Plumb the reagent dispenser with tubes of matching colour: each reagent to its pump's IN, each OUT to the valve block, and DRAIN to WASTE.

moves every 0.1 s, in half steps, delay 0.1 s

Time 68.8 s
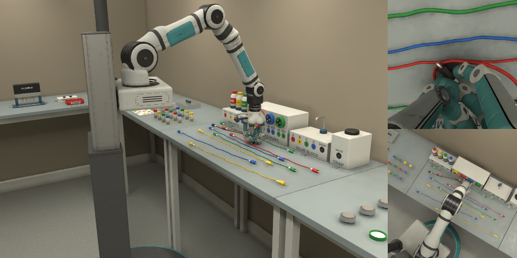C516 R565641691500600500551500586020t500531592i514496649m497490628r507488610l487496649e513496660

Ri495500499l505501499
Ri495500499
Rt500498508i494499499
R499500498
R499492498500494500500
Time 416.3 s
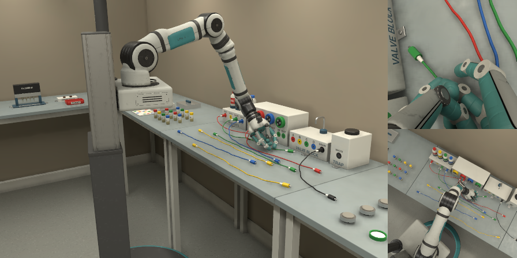C516 R581641663546575452448566553021t500531592i517494646m496490627r507487610l482494647e512503666

R522490487499466498500
R525492487500464500500m491492484
R524496486501464502500
R527496486501466502500
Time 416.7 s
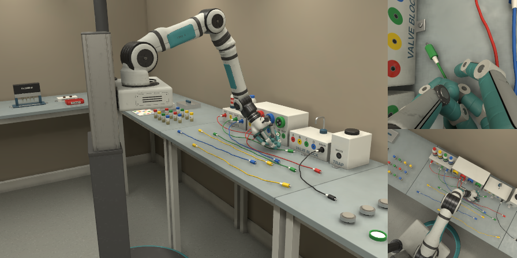C516 R586639662557575466435566538021t500531592i517494646m496490627r507487609l482494647e514500661

R524496486501470502500
R519496489502474503500
R514498492502480503500
R512498493503486501500
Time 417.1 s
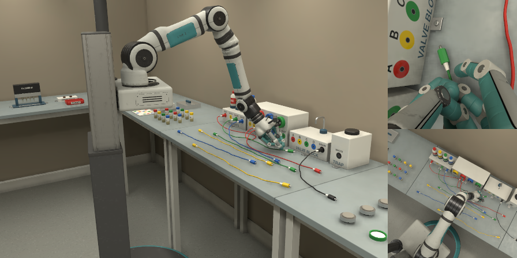C516 R591639660560577478428564525021t500531591i517494646m496490627r507487610l482494647e516498656

R507498496502492499500
hold
hold
R502500499500506500500m494497494r504498493
